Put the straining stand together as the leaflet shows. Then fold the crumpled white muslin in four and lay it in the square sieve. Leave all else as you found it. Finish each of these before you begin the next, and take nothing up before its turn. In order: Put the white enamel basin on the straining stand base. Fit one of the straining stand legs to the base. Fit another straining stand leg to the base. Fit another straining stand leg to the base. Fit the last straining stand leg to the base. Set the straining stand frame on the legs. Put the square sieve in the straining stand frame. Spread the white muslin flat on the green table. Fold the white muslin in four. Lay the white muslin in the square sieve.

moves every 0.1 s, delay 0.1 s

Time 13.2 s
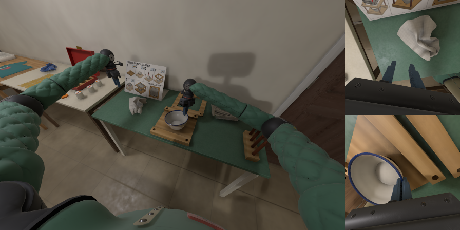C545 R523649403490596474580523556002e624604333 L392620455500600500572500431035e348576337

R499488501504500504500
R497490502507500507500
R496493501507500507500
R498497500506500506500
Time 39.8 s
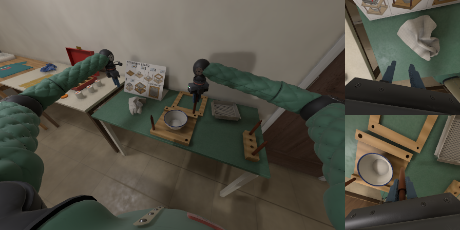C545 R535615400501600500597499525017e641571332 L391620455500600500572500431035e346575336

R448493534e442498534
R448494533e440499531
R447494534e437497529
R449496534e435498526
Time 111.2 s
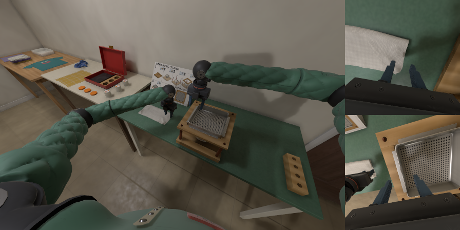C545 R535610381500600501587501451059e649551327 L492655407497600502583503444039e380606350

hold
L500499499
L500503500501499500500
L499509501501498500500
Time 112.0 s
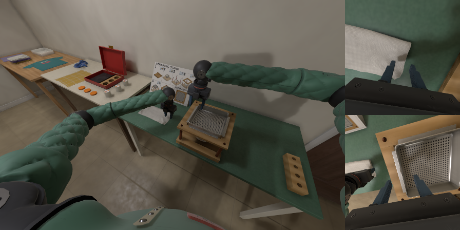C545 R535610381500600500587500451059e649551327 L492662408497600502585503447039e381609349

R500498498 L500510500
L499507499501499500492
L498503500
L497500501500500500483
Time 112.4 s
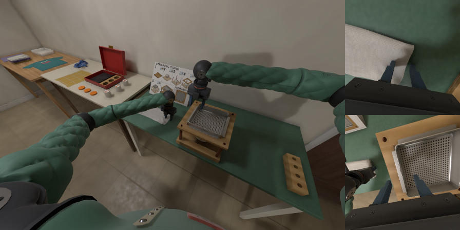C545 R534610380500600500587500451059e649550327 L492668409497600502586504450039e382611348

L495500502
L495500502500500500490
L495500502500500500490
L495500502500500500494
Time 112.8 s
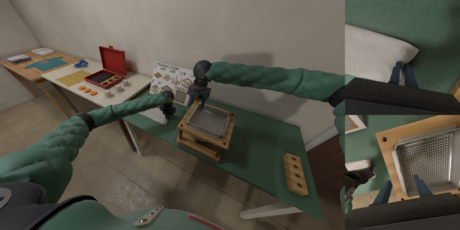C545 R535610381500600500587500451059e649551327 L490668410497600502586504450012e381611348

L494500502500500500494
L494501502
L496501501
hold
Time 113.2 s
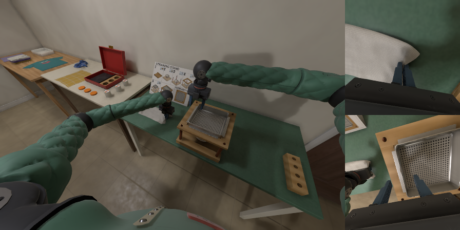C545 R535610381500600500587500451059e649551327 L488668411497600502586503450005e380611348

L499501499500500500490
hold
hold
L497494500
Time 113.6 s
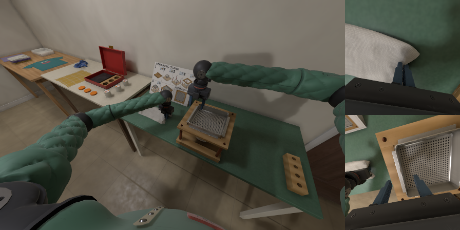C545 R535610381500600500587500451059e649551327 L488668411497600502586503450004e379610347

L494485502499500499500
L488472506498500497500
L481464510497500495500
L472466514495500492500e482485497
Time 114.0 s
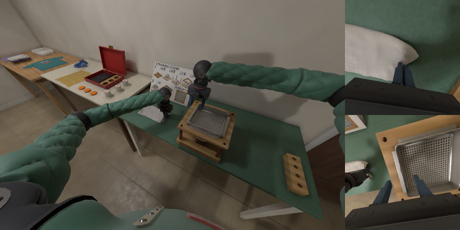C545 R535610380500600500587500451059e649550327 L485662412499600501586501449004e377608347

L467473518493500488500e480488493
L465484520491500485500
L466493519491500484500
L466498519491500484500
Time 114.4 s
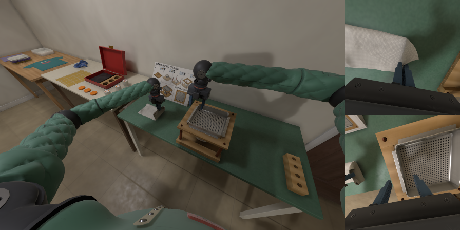C545 R535610380500600501587500451059e649551327 L473652420514599491585483450004e367603344

L466499519491499484500
L466501519491500484500
L466505519491500484500
L466513519491500485500
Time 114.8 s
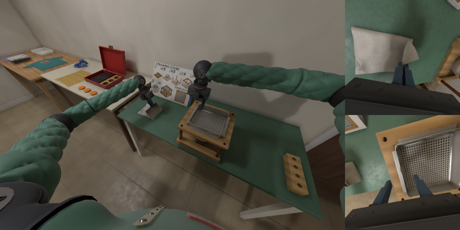C545 R535610380500600500587500451059e649551327 L458652428537590478578457454004e362605338

L467520519492500487500
L473522515495500490500
L481519510497499494500
L490515504498500497500
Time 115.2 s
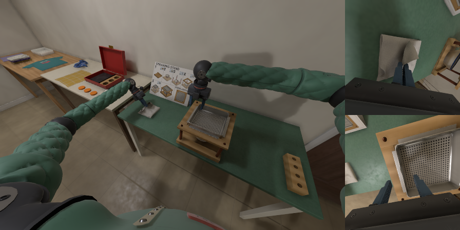C545 R535610380500600500587500451059e650551327 L444660437554578468567437460004e364610337

L496510501499500499514e511503507
L501502499
R500500500 L502496498501500500525
R494503503 L504494497500500500500
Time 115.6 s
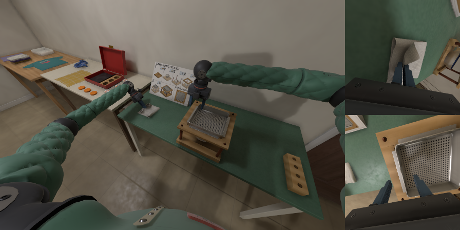C545 R535610380500600500587500451059e650550327 L442664437556576467566435462014e365610337

R486508508 L504496497500500501512
R473515516 L505495497
R464521523500501500500e462515528 L503496497
R456525527e455515531 L497495501
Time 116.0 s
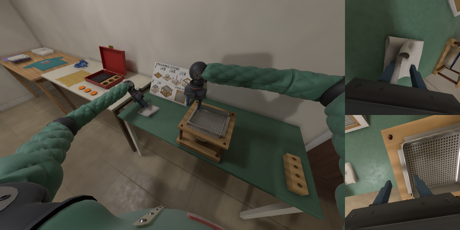C545 R529614384500600500587500451059e644553332 L443662437555577468566436461040e364610337

R454527528501501501500e451518530 L490494505
R453527528e449521528 L483494509
R453526529e447520526 L479490511501500501500
R453528529501501501500e445520524 L479486511503500505500
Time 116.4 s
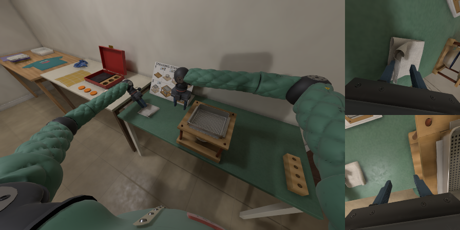C545 R510626396499600500586501449059e625559343 L440661439555577467566436461040e365608337

R452528530 L481479511506500509500
R453527529 L484476509507500512500
R453528529 L485473508508500514500
R452527529502501501500e436521514 L485471508509500516500
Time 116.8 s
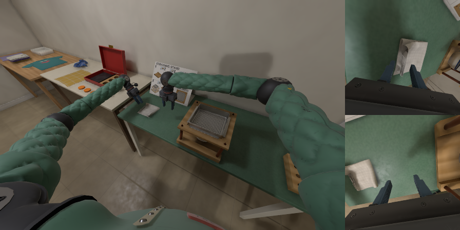C545 R490637408499600500586501449059e604566352 L432654443547584473573446458040e362602339

R453527529e435519511 L486472507509500515500
R455525528e434519508 L487472507509500514500
R459524525e437521504 L488476506508500513500
R469518519501501501500e449517501 L492479505506500510500
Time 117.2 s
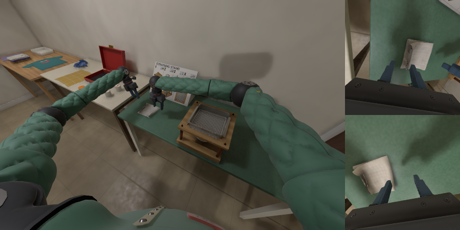C545 R471649421498600500585502448059e580573356 L426644447528595484582468452040e358594339

R481510513 L494487503503500507500
R492504506 L498492501
hold
hold
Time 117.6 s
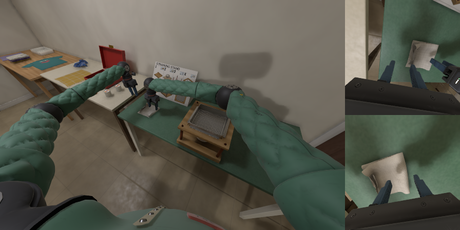C545 R461656427498600501585502447059e567577357 L423639449517598490585480451040e358590340

R501498499 L501498498501500500500
hold
L500498499
hold
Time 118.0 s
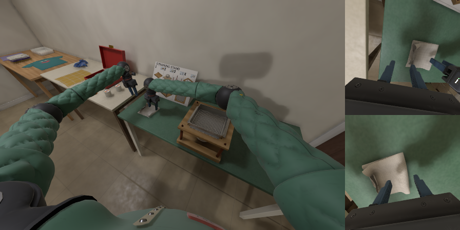C545 R461656427497600501585503447059e567577357 L423639449517598490585480450040e357590340

hold
L502498499
hold
hold
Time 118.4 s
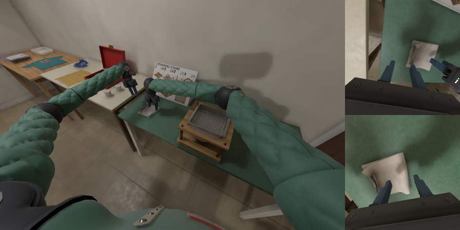C545 R461656427497600501585503447059e567577357 L423639449517598490585480450040e357590340

hold
R494500501501499501460 L496493499501500502500
R486503505501497502460 L489486500502500503500
R475508509502495503460 L479476502503500505500
R471512511502494503500 L471470503504499507500
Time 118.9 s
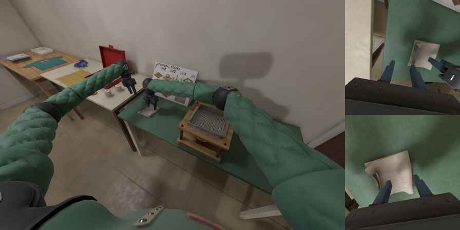C545 R457657429496600502586505450049e564578357 L420635449514599492585484450040e356588339

R477516507502496502476 L467466503505499509500
R489518503502498501500e472514495 L467466502505499509500
R498516501e481511496 L477472502504500507500
R500511500501500501514 L485482501502500505500
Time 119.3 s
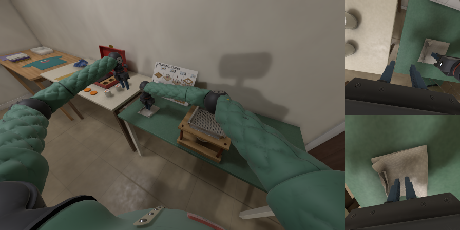C545 R449665432493600504589508454014e554583355 L406621451502600499587498451040e351580337

R499505501500500500500 L494491500
R495500502499500499528
R493498502499500498500
R492498502499500498517
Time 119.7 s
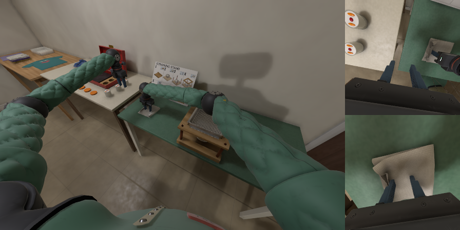C545 R447667433494600503589507454042e550583355 L404619451500600500587500450040e350579337

R494498502499500498500
R494498502500500498514
R494498502500500499500
R494496502
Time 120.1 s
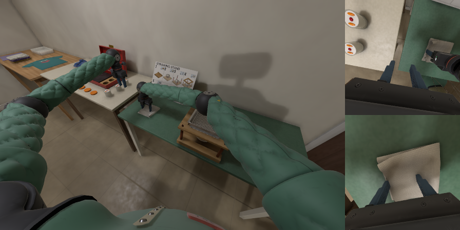C545 R444667435497600502589503454070e542583354 L404620451500600500587500450040e350579337

R496490501
R501482499500500500490
R512472495500502500489
R522468490500504500500e522487506
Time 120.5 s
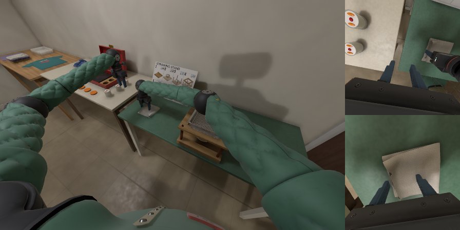C545 R445661435497600501588503453059e545580355 L404620451500600500587500450040e351579337

R534477485500506500500e536490506
R540490482500506500500
R536498485500506500500
R525498489
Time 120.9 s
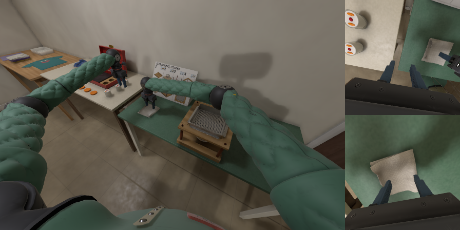C545 R457655429497600502585504447059e560577357 L404619451500600500587500450040e350579337

R511499493499502500500
hold
hold
R501498499
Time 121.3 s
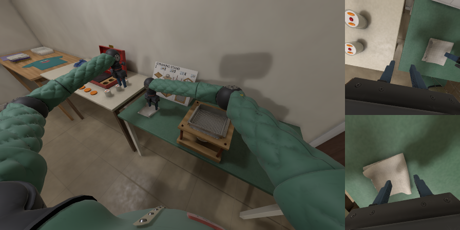C545 R461655428497600502583503444059e568577357 L404620451500600500587500450040e350579337

hold
hold
hold
L501497498
hold
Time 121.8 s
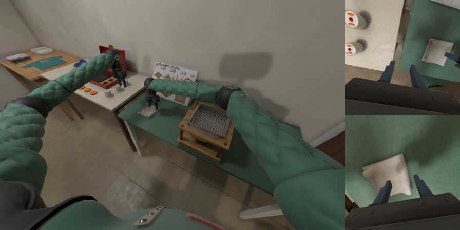C545 R461655428497600501583503444059e568577357 L404619451500600500587500450040e350579337

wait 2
R500503499
R499509499
R498518498
R498521499501500499500e481514497
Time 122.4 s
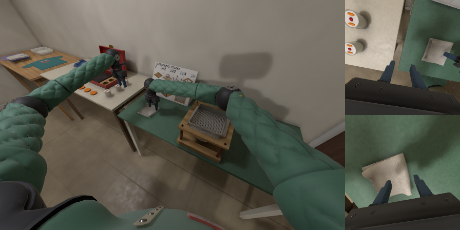C545 R461657428497600501583503445059e567578357 L404619451500600500587500450040e350579337

R499519499e482512497
R499514499e484511497
R501509499e487511497
R500506499500500500485e485509498
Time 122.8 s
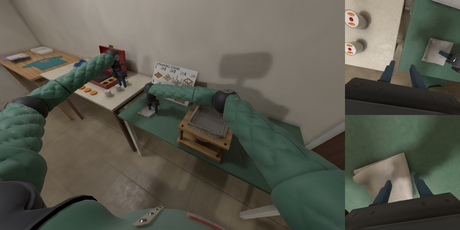C545 R460666428498600502583503445059e564582356 L404620451500600500587500450040e350579337

R498502501
R494500502500500500470
R493500503
R493500503500500500490
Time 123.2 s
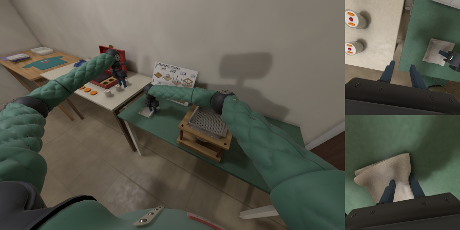C545 R459667429498600502583503444030e562583356 L404619451500600500587500450040e350579337

R494500504500500500490
R494500504500500500490
R493500503500500500491
R494500503500500500494
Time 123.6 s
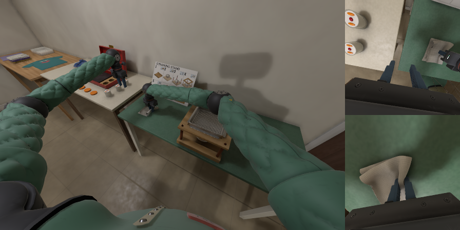C545 R455667431498600502583503445012e556583355 L404619451500600500587500450040e350579337

R497500501500500500494
R499500500500500500494
R501500499500500500495
R501500498500500500495
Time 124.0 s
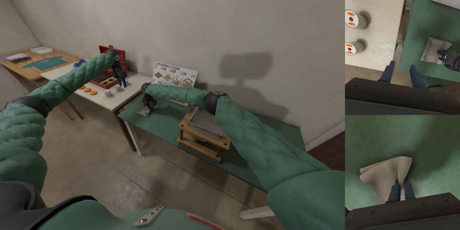C545 R454667432498600502583502444011e554583355 L404619451500600500587500450040e350579337

R501500498500500500495
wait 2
R501492498
R502482498
R503466498e498485503
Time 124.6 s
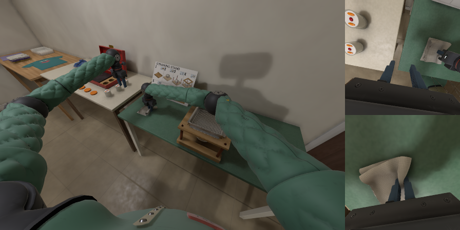C545 R454666432498600501583502445010e556582356 L404620451500600500587500450040e350579337

R504454497e502479504
R507445495e507477504
R511444492e510478504
R516446490500499500500e515476504
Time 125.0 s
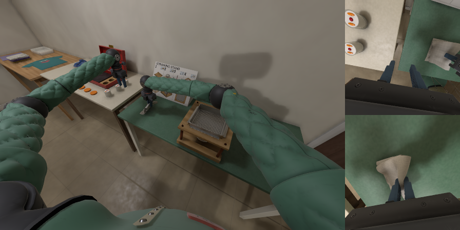C545 R456650431498600502583503445010e561574357 L404619451500600500587500450040e350579337

R522450487
R527453483499499500500
R531457479499499500500
R536462476499498499500e534486497
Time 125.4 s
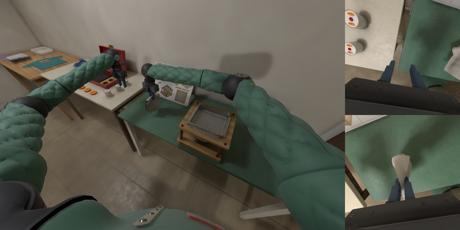C545 R464629426498600502584503446010e574563358 L404619451500600500587500450040e350579337

R538466475e537484495
R540467475499499500500 Le506501505
R541469473498498500500
R542468473498498499500 L500497499
